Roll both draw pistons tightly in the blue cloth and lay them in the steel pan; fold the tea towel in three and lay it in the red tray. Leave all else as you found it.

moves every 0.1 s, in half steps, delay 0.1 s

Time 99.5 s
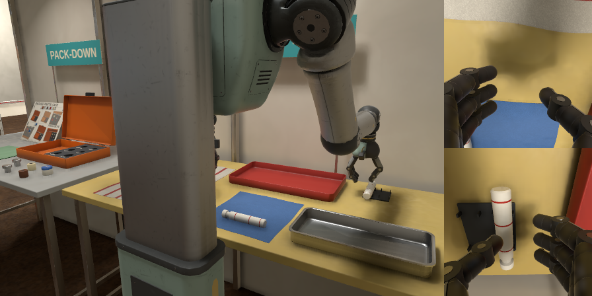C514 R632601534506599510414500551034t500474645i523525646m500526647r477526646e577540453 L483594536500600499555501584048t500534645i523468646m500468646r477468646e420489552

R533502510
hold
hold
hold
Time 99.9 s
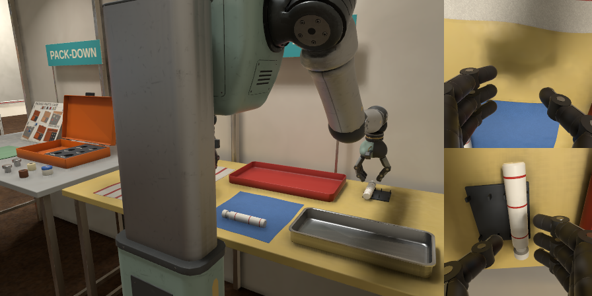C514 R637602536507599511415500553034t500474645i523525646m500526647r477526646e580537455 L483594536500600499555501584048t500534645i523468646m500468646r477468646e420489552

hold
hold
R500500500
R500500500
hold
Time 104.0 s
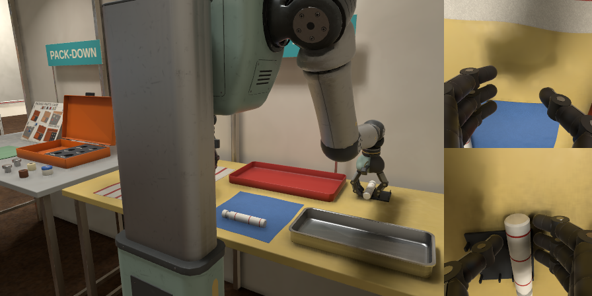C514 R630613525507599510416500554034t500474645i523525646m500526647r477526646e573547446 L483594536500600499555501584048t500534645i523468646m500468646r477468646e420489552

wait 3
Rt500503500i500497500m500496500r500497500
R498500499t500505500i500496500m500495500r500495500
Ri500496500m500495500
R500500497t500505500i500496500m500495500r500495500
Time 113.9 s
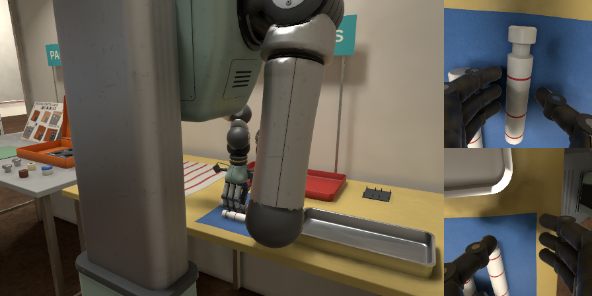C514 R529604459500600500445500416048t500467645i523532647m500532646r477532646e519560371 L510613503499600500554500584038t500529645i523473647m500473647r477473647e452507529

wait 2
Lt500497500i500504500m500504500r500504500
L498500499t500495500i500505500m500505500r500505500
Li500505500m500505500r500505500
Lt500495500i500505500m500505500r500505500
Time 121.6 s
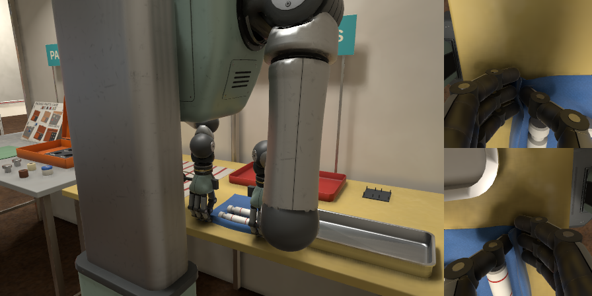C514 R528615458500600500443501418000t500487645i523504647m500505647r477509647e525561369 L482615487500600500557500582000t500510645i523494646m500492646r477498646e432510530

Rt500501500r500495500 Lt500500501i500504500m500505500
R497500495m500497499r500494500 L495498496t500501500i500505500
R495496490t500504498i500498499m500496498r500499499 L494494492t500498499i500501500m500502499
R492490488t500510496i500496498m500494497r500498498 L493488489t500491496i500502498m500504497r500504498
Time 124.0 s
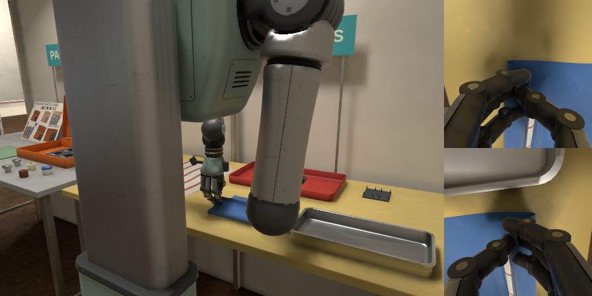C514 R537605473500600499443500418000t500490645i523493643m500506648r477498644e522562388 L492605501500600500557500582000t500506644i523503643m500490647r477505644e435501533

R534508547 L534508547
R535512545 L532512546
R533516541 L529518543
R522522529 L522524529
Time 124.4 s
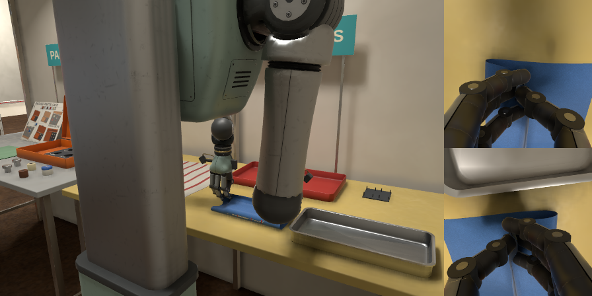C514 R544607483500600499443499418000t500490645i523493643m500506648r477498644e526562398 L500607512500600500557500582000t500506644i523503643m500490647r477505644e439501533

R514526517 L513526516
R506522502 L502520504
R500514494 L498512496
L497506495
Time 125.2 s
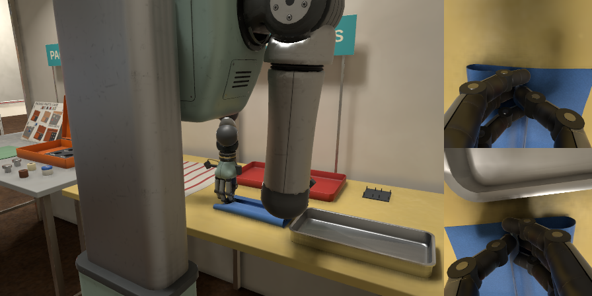C514 R547613487500600500443500418000t500490645i523493643m500506648r477498644e529562399 L502613515500600500557500582000t500506644i523503643m500490648r477505644e441504532

Rt500514493i500501500m500488495r500499499 Lt500489494
R501496498t500506496i500510502m500497497r500507501 L500496500t500497497i500492502m500504497r500493501
Rt500492500i500523504m500511499r500520503 Lt500513500i500479503m500492499r500481502
Rt500482500i500525503m500519499r500524502 L500496500t500522501i500474503m500484499r500476502
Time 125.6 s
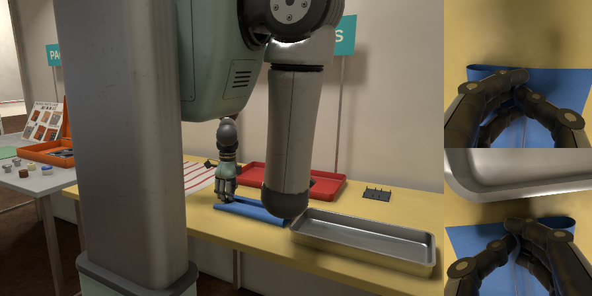C514 R547613487500600500443500418001t500490644i523502645m500508647r477505645e529562399 L502613515500600500557500582001t500507643i523496645m500489647r477499645e441504532

R498496499t500480501i500525501m500520499r500517501 L500496497t500522502i500482502m500484500r500475502
R498494499t500487500i500516500m500513499r500513500 L500494497i500486501r500483501
R500484497t500494500m500505500 L501484498t500507500
R501472498 L501470498
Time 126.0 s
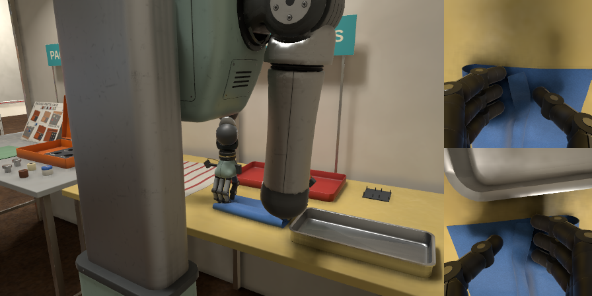C514 R547611487500600500443500418036t500472645i523525646m500526646r477525646e528562400 L502611515500600500557500582036t500528645i523475647m500473647r477475647e440503533

R497460500500504500500 L500458500
R488456498500510500500 L496454507
R467468496500528500500 L485462524
R447484492500548500500 L471472544e471470510
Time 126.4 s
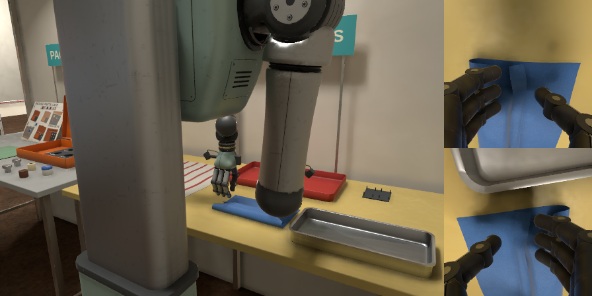C514 R544603487500600500435500424037t500472645i523527646m500527647r477527646e526561400 L501603518500600500557500582038t500528645i523473647m500473647r477474647e437498534

R434494491500560500500 L462480551
R427498491500564500500 L459482557
R424502491502566501500e516500484 L461484559
R428502489502564501500e517500489 L462484557
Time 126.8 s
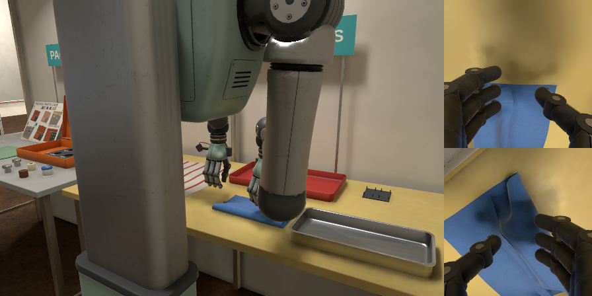C514 R528603485500600500408500461037t500472645i523527646m500527647r477527646e528562396 L492599530500600500557500582038t500528645i523473647m500473647r477474647e428493536

R442500491502554501500e511500496 L468488547
R458500494500538500500e503500503 L479490532
R478500495500520500500 L490492515
L497496503
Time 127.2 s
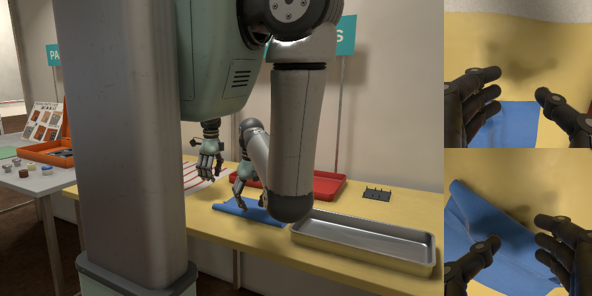C514 R519603484501600500401501489037t500472645i523527646m500527647r477527646e530562395 L487597538500600500557500582038t500529645i523473647m500473647r477474647e423490536

hold
R500498497
hold
hold
hold
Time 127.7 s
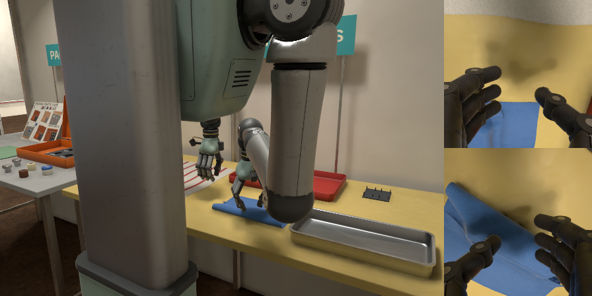C514 R519603484500600500400500490037t500472645i523527646m500527647r477527646e530562395 L487597538500600500557500582038t500529645i523473647m500473647r477474647e423490536

hold
hold
R501510496
R500520494502502501500
R501524496
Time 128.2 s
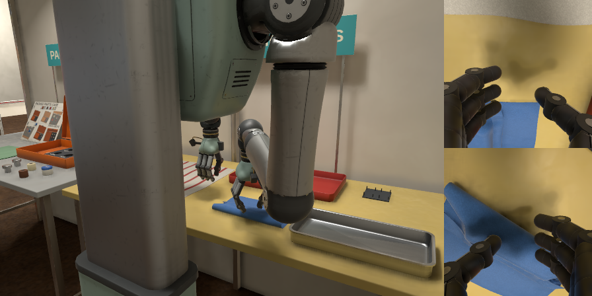C514 R519606483500600500400500491037t500472645i523527646m500527647r477527646e530562394 L487597538500600500557500582038t500529645i523473647m500473647r477474647e423490536

R501522498
R506512505500500500500
R511502515
R518506523
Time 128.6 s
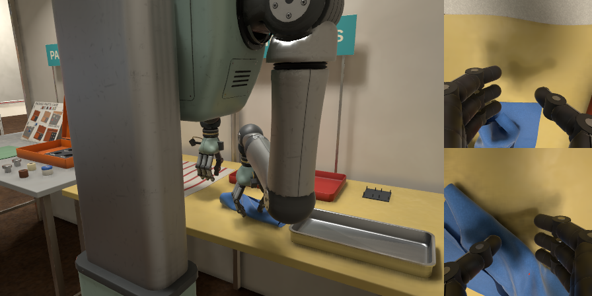C514 R519608484501600500400501491037t500472644i523527646m500527647r477527646e530562394 L487597538500600500557500582038t500529645i523473647m500473647r477474647e423490536

R519502527
R522502529
R525506529
R526496535
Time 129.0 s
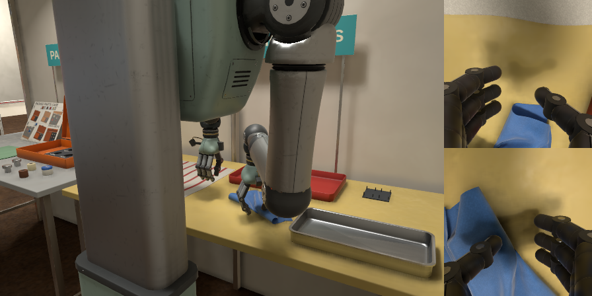C514 R524609492500600500400500491037t500472645i523527646m500527647r477527646e530561402 L487597538500600500557500582038t500529645i523473647m500473647r477474647e423490536

R527494536
R529496537 L500498497
R530498539
R529498540
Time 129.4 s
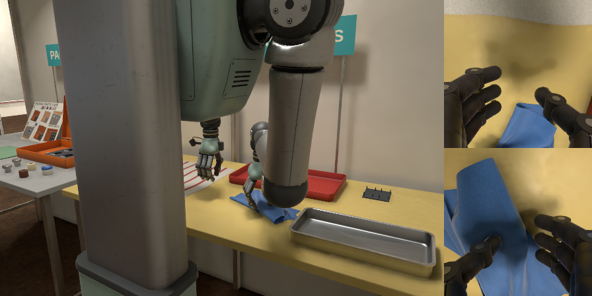C514 R530609500500600500400500491037t500472645i523527646m500527647r477527646e530559410 L487597538500600500557500582038t500529645i523473647m500473647r477474647e423490536

R527498536
R517498520
R506496505
hold
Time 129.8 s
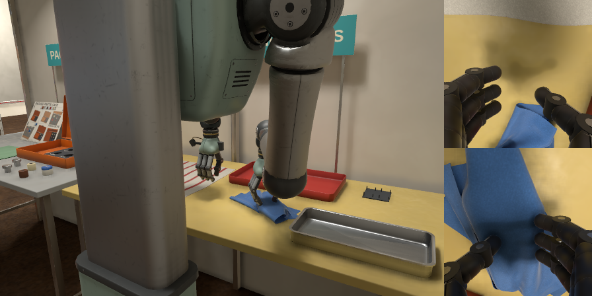C514 R534609506500600500400500491037t500472645i523527646m500527647r477527646e531558415 L487597538500600500557500582038t500529645i523473647m500473647r477474647e423490536

hold
hold
hold
hold
hold
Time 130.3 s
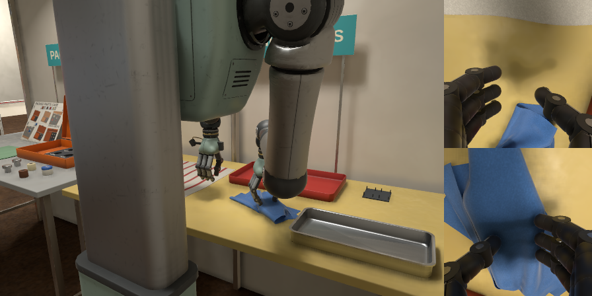C514 R534608506500600500400500491037t500472645i523527646m500527647r477527646e532558415 L487597538500600500557500582038t500529645i523473647m500473647r477474647e423490536

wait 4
R500486497
R501474496
R509464489
R517462480
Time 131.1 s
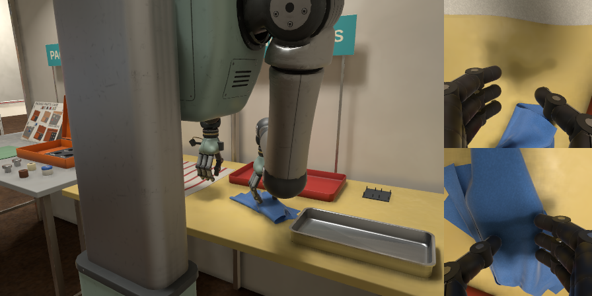C514 R534605505500600500400500491037t500472645i523527646m500527647r477527646e531558415 L487597538500600500557500582038t500529645i523473647m500473647r477474647e423490536

R527466468e509506484
R534472460
R539476457
R536478460
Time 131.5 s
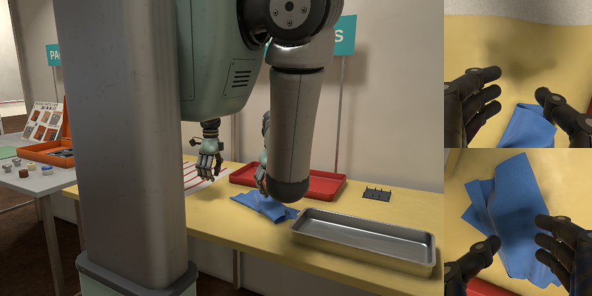C514 R539599500500600501400500491037t500472645i523527646m500527647r477527646e532559411 L487597538500600500557500582038t500529645i523473647m500473647r477474647e423490536

R530480465
R521486476
R512492486
hold
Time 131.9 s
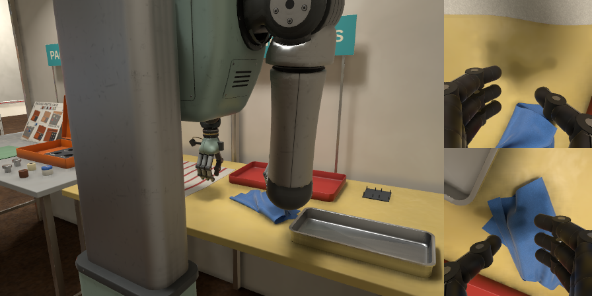C514 R546595493500600500400500491037t500472645i523527646m500527647r477527646e532560406 L487597538500600500557500582038t500529645i523473647m500473647r477474647e422490536

hold
hold
R508500494500494500500 L513498490502506501500t500502500i500498500m500498500r500498500
R515502489500486500500 L527500484502512501500t500505500i500495500m500495500r500494500
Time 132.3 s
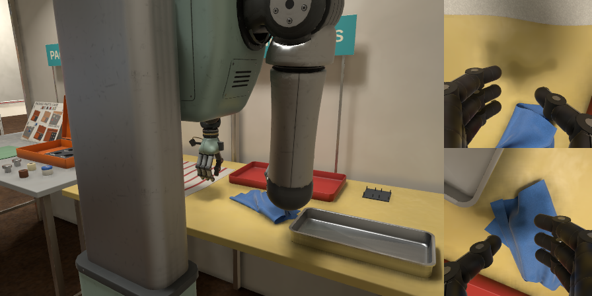C514 R546595493500600500400500491037t500472645i523527646m500527647r477527646e532560406 L487597538500600500557500582038t500529645i523473647m500473647r477474647e422490536

R523502485500480500500 L543502476500520500500t500509500i500492500m500492500r500491500
R528502482500474500500 L554504470499526502500t500511500i500490500m500490500r500489500
R531502482500470500500 L560502467500528500500t500512500i500489500m500489500r500489500
R531504482500470500500 L558502465500528500500t500512500i500488500m500488500r500489500
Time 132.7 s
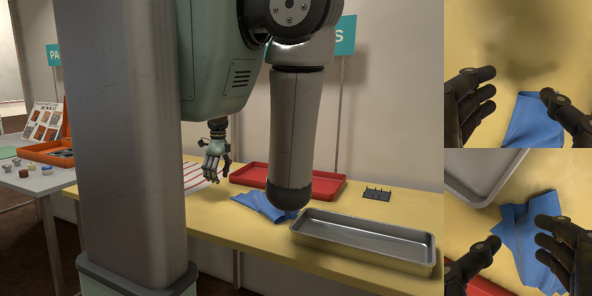C514 R552595490500600500403500474037t500472645i523527646m500527647r477527646e531561404 L497598533500600500570501572056t500537645i523464647m500464647r477464647e434492536

R531502482500472500500 L558504465500528500500t500512500i500488500m500488500r500488500
R530502480500472500500 L557504467500526500500t500512500i500488500m500488500r500488500
R530502480500472500500 L558502468500528500500t500512500i500489500m500489500r500489500
R531502482500470500500 L560502467500528500500
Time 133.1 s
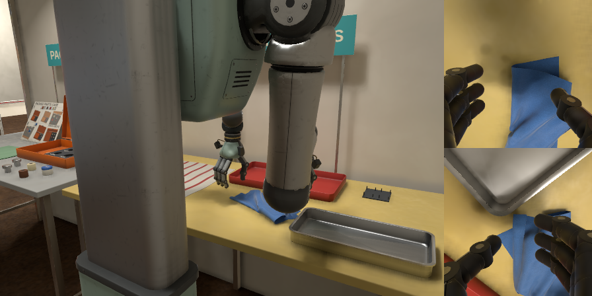C514 R558596487499600500410499456037t500472645i523527646m500527647r477527646e530561404 L508599527500600500581501558080t500549645i523451647m500451647r477451647e444493535

R531502482498470499500 L560502467500528500500
R530504480500472497500 L558504468501528498500
R531504482501472498500 L558504468501528498500
R531502482500472500500 L557504467500528500500e565498476
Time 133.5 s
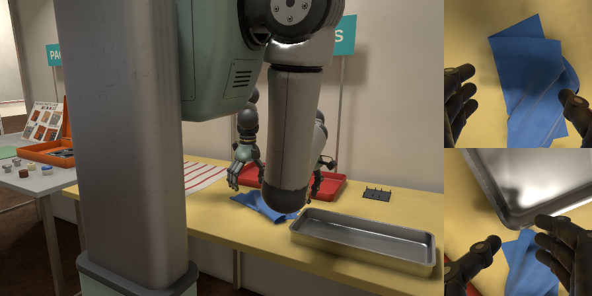C514 R565597483500600500423500436037t500472645i523527646m500527647r477527646e529561403 L523600520500600500593500537095t500557645i523444647m500444647r477445647e461494530

R530502480500470500500 L558502465500528500500
R528502482500472500500 L557502470500526500500
R523502485500478500500 L546502473500522500500
R516500490498484499500 L531502482501516498500
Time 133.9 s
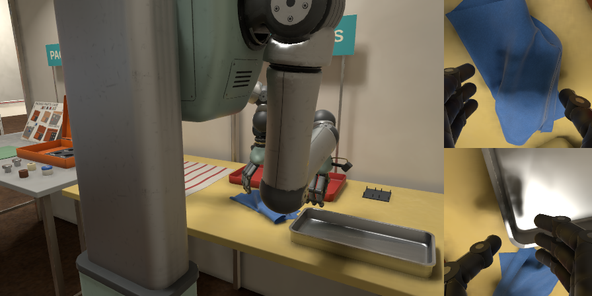C514 R571598480500600500437500422037t500472645i523527646m500527647r477527646e529561404 L534601514499600500598501520095t500557645i523444647m500444647r477444647e471494526

R508498494 L513500490501508498500
L504498495
hold
hold
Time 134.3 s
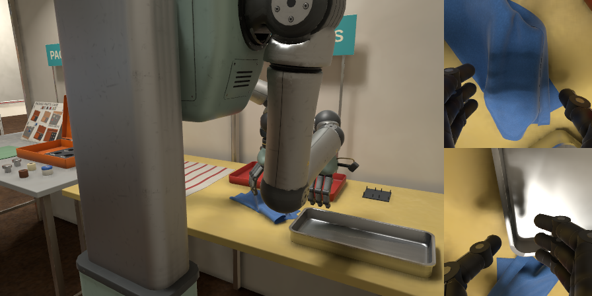C514 R574598478500600499443500418037t500472645i523527646m500527647r477527646e529561404 L538602512499600500599501512095t500557645i523444647m500444647r477444647e476494523

hold
L495510506499502502500
L491524511
R498500499500498500500 L491530511500502503500
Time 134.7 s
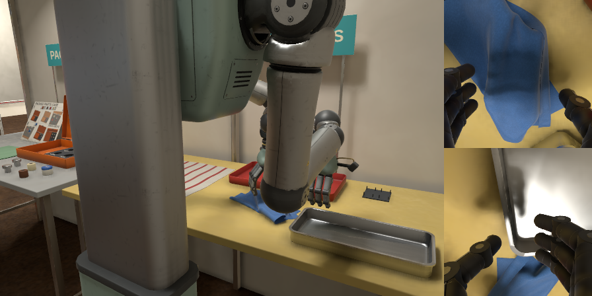C514 R574598478500600499443500418037t500472645i523527646m500527647r477527646e529561404 L538604513499600499599501511095t500557645i523444647m500444647r477444647e476495523

L492530509
L497530503
L498530499
L498524499
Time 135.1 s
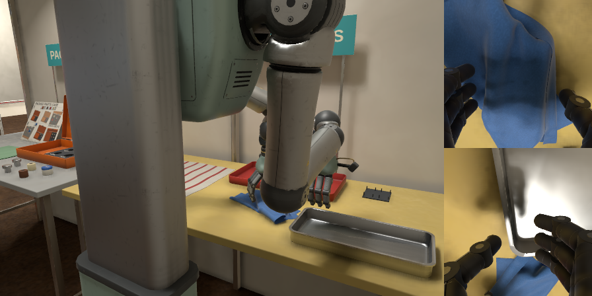C514 R574598478500600499444499417037t500472645i523527646m500527647r477527646e529561404 L537611514498600500599502511095t500557645i523444647m500444647r477444647e477499521

L497520497
L498512499
hold
hold
